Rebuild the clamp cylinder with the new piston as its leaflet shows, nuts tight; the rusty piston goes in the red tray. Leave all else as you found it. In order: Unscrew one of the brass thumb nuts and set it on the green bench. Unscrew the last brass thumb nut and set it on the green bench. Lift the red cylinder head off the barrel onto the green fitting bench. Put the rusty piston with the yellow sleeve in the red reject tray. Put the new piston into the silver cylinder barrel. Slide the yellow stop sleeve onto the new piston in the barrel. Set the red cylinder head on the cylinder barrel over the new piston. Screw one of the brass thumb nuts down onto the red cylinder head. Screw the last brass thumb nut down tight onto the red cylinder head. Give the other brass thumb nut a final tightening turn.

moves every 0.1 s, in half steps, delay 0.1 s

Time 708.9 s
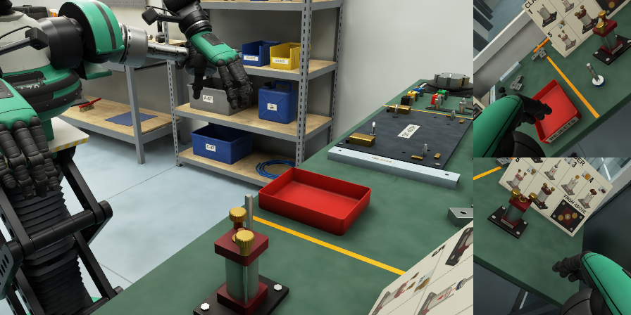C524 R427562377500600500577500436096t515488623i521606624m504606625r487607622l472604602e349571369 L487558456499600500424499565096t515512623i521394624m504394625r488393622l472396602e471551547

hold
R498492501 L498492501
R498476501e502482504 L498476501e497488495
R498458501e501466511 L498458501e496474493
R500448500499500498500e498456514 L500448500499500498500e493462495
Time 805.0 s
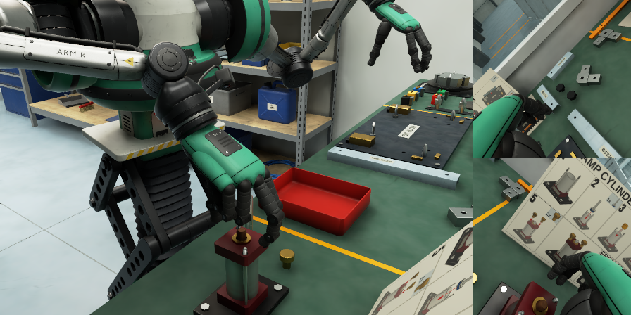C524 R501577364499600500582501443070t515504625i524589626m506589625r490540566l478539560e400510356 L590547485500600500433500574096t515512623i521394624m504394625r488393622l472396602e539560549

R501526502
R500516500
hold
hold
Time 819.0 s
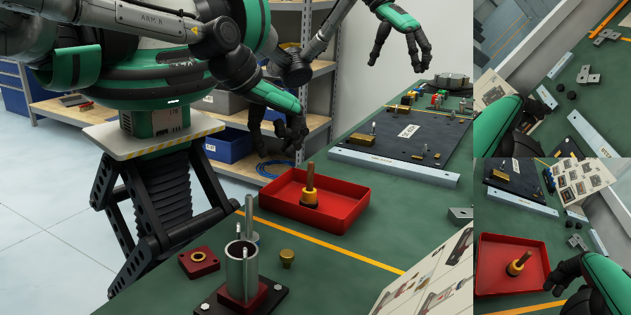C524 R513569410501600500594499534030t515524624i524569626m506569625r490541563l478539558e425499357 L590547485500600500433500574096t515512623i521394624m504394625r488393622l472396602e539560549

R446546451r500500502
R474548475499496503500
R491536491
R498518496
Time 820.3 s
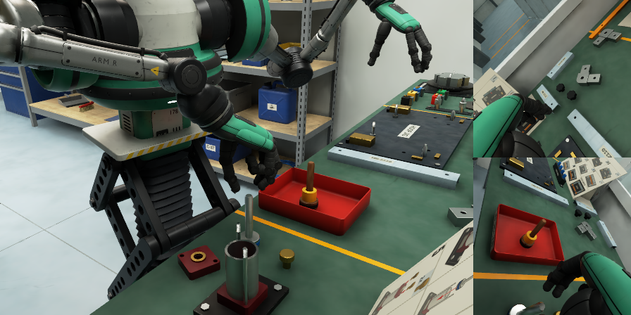C524 R504580402500600500592500538028t515525624i524568626m506568625r490541566l479539559e409507355 L590547485500600500433500574096t515512623i521394624m504394625r488393622l472396602e539560549

R502530499
R502530499
R502524499
R502514499
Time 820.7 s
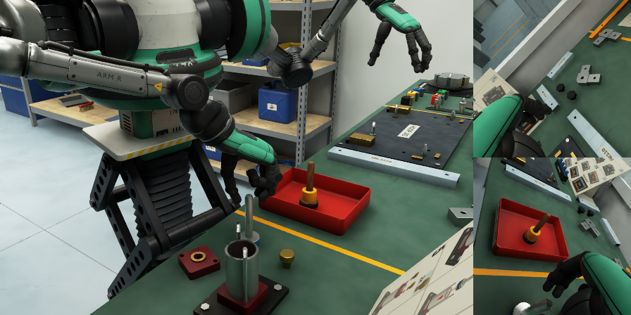C524 R504586401500600500592500538028t515525624i524568626m506568625r490541566l479539559e411510354 L590547485500600500433500574096t515512623i521394624m504394625r488393622l472396602e539560549

R500506500
hold
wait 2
Rt500504500i500494500m500495500
hold
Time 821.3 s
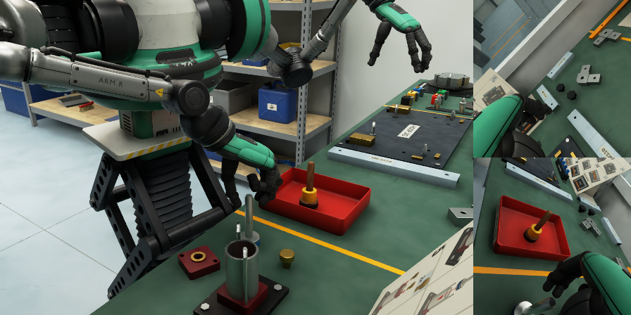C524 R504587401500600500592500538028t515525624i524568626m506568625r490541566l479539559e412511354 L590547485500600500433500574096t515512623i521394624m504394625r488393622l472396602e539560549

Rt500504500i500494500m500495500
Rt500504500i500494500m500495500
Rt500504500i500494500m500495500
Rt500504500i500493499m500495500
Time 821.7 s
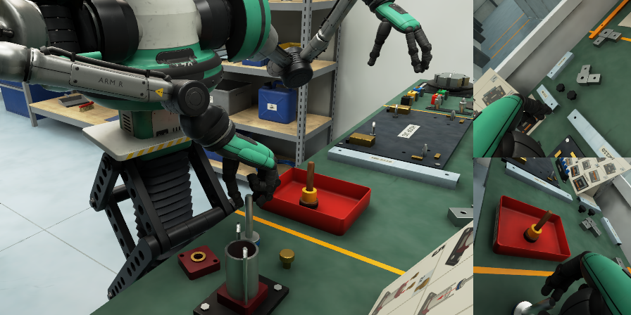C524 R504587401500600500592500538016t515530624i524560626m506562625r490541566l479539559e412511354 L590547485500600500433500574096t515512623i521394624m504394625r488393622l472396602e539560549

Rt499504500i500493499m500495500
Rt499500500i500494500m500495500
Ri499500500m500495500
Rt500504499i499498499m500499499
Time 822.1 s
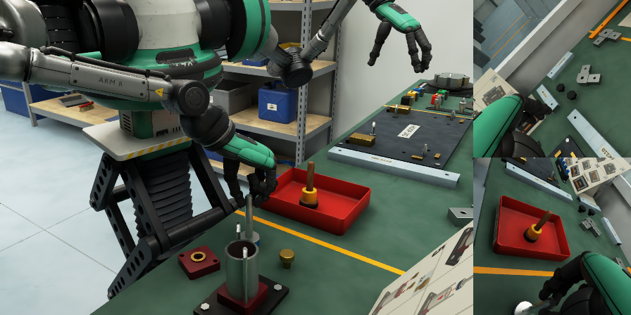C524 R504587401500600500592500538008t515532625i525554626m506556626r490541566l479539559e412511354 L590547485500600500433500574096t515512623i521394624m504394625r488393622l472396602e539560549

Rt501509498i499497499m500499499r500500499l500500499
Rt501512497i499495498m500498498r500500497l500500497
R500498500t501510497
R500496500i498495498m500496498r500500497l501500497
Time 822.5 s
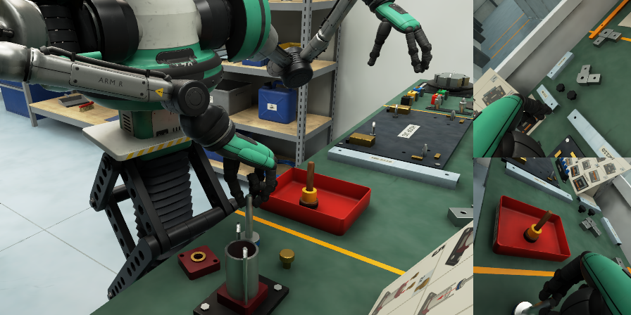C524 R504587401500600500592500538006t515533624i524553626m506555625r490541564l479539558e412511354 L590547485500600500433500574096t515512623i521394624m504394625r488393622l472396602e539560549

R501484497r500500497
R500470491500504500500t501508498l501501498e488480504
R500446478499510503500t501509498i499494498m500495498r500500497l500501498
R501420462497516508500
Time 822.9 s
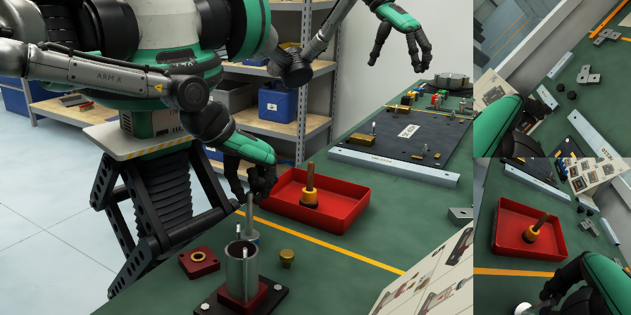C524 R504585401500600500593500538006t515534624i524554626m506556625r490541561l479540555e411509354 L590547485500600500433500574096t515512623i521394624m504394625r488393622l472396602e539560549

R504398449496522511500t501510497i499493498r500501497l500500498
R504386440496526511500t501512496m499494497l500501498
R502390432499528512500i498493497r500501498e480462514
R503404420499528512500r500501499l500501499e489462514
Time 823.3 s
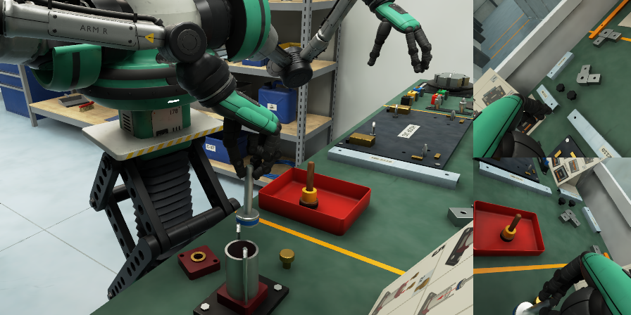C524 R504566391494600498597506524005t515534624i525553626m506556625r490541558l479541552e406502356 L590547485500600500433500574096t515512623i521394624m504394625r488393622l472396602e539560549

R504432409497528513500t502511497i498495498r500501499e497476508
R504466400497526513500e504490503
R502496410501522511500
R501510435499514507500
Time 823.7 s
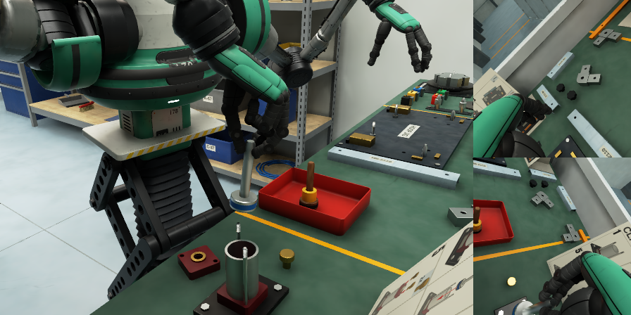C524 R505552374486599499599514505004t515535624i525553626m506556625r490542556l478542551e404498358 L590547485500600500433500574096t515512623i521394624m504394625r488393622l472396602e539560549

R500514464500508504500
R500508487
R501504497
R501500502497500499500
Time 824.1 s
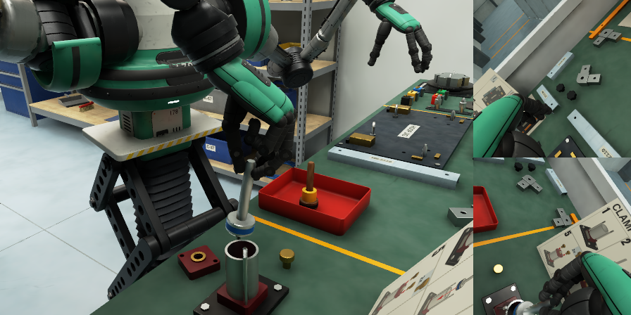C524 R505555364482598501598518498005t515535624i524553626m506556625r490542556l478542551e405499357 L590547485500600500433500574096t515512623i521394624m504394625r488393622l472396602e539560549

hold
hold
hold
hold
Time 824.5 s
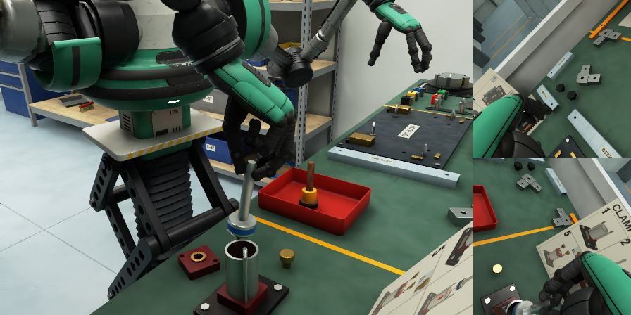C524 R505555364483598500598517498005t515535624i524553626m506556625r490542556l478542551e405499358 L590547485500600500433500574096t515512623i521394624m504394625r488393622l472396602e539560549

R498502501
R498508501
R498512501
R498510501
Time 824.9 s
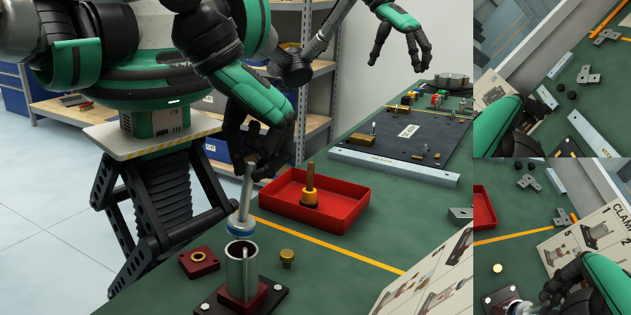C524 R505556364483599500598517498005t515535624i524553626m506556625r490542556l478542551e405499357 L590547485500600500433500574096t515512623i521394624m504394625r488393622l472396602e539560549

R500510500
R500510500
R498510501
R498510501
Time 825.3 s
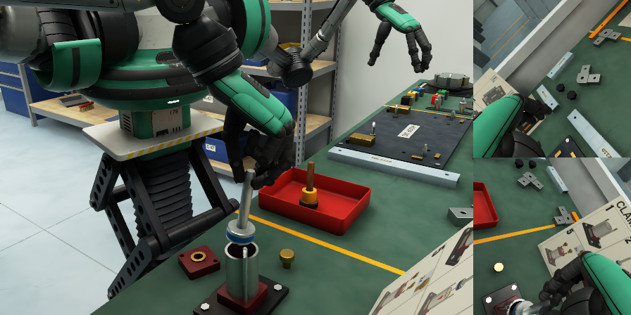C524 R504558364483598500598517498005t515535624i524553626m506556625r490542556l478542551e405500357 L590547485500600500433500574096t515512623i521394624m504394625r488393622l472396602e539560549

R498512501
R501512502
R500510500
R500510500
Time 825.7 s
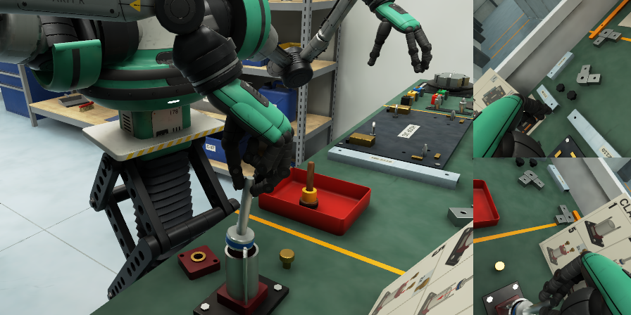C524 R504561365483598500598517498005t515535624i524553626m506556625r490542556l478542551e405501357 L590547485500600500433500574096t515512623i521394624m504394625r488393622l472396602e539560549

R498510501
R499510503
R500510500
R497510499500500496500
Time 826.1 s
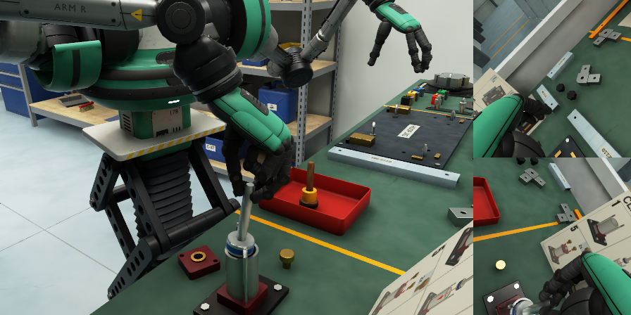C524 R504563365483598500598517498005t515535624i524553626m506556625r490542556l478542551e405502357 L590547485500600500433500574096t515512623i521394624m504394625r488393622l472396602e539560549

R493510499500500491500
R488512499501500488500
R500498500500500504500
Rt500510497i498494497r499501499
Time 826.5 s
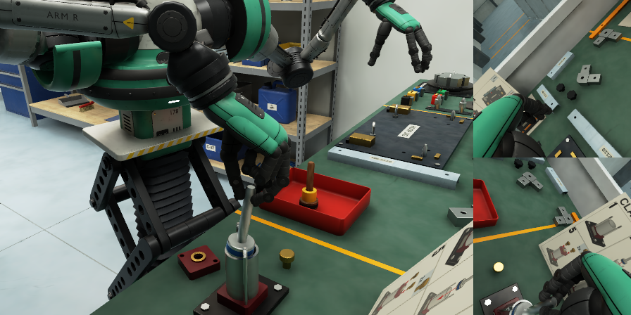C524 R504564365488599500599512498004t515535624i524553626m506556625r490542556l478542551e402504357 L590547485500600500433500574096t515512623i521394624m504394625r488393622l472396602e539560549

hold
hold
hold
hold
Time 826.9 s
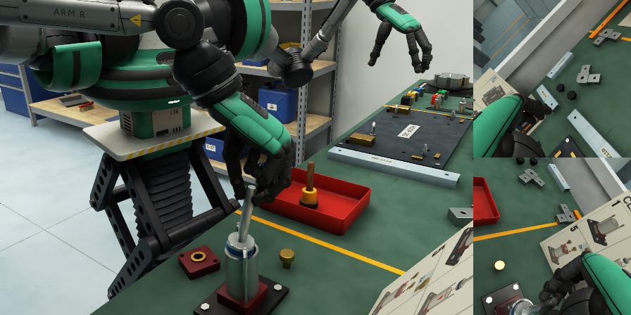C524 R505564364484599500599516498004t515535624i524552625m505556625r490543556l478542551e404502357 L590547485500600500433500574096t515512623i521394624m504394625r488393622l472396602e539560549

R500496500
R500492500
R502486499
R500482500
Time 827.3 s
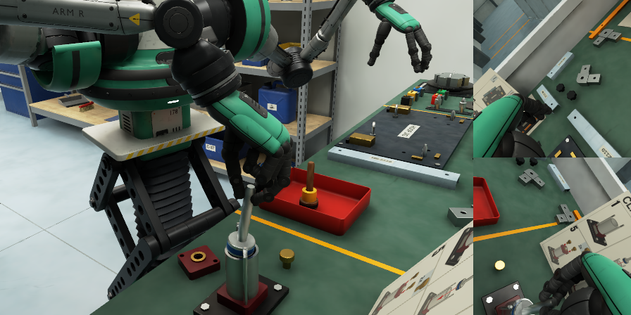C524 R504564365484599500599516498004t515535624i524552625m505556625r490543556l478542551e404502357 L590547485500600500433500574096t515512623i521394624m504394625r488393622l472396602e539560549

R501478502501502502500
R501478502
R503482501
R503488501
